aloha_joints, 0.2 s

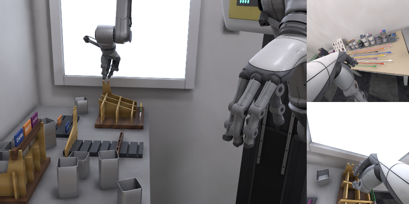R joints -2 105 -79 111 50 -49 -162, 103 -763 213, 10 -18 -98, -88 -48 -1, 15, tips 16 35 134, 26 66 136, 7 66 135, -11 44 71. L joints 7 -2 -17 144 -12 -115 11, 445 199 372, 0 0 -100, -100 0 0, 104, tips 9 10 133, 25 -112 135, 6 -113 135, -11 -113 131. Torso joints 924. Base. Camera 883 438 560, -63 -71 -31, -75 66 4
[0.128, -0.030, -0.293, 2.510, -0.210, -2.009, 0.184, 1.00, 0.009, 0.010, 0.133, 0.025, -0.112, 0.135, 0.006, -0.113, 0.135, -0.011, -0.113, 0.131, -0.039, 1.829, -1.377, 1.942, 0.865, -0.853, -2.825, 0.14, 0.016, 0.035, 0.134, 0.026, 0.066, 0.136, 0.007, 0.066, 0.135, -0.011, 0.044, 0.071, 0.924, 0.000, 0.000, 0.000]

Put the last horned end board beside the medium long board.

[0.128, -0.030, -0.291, 2.510, -0.208, -2.009, 0.184, 1.00, 0.009, 0.010, 0.133, 0.025, -0.112, 0.135, 0.006, -0.113, 0.135, -0.011, -0.113, 0.131, 0.061, 1.787, -1.314, 1.947, 1.084, -1.010, -2.831, 0.14, 0.016, 0.035, 0.135, 0.026, 0.067, 0.136, 0.007, 0.066, 0.135, -0.011, 0.044, 0.071, 0.924, 0.000, 0.000, 0.000]
